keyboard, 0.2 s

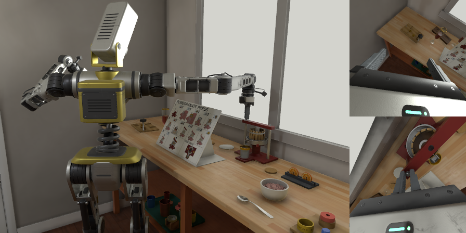R 402 341 1511, 0 100 0, -5 0 -100, 13. L -522 172 1716, 43 64 64, 83 0 -56, 110. Base. Camera 551, 0 22 98, 100 0 0

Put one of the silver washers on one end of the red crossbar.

R> f6 x4
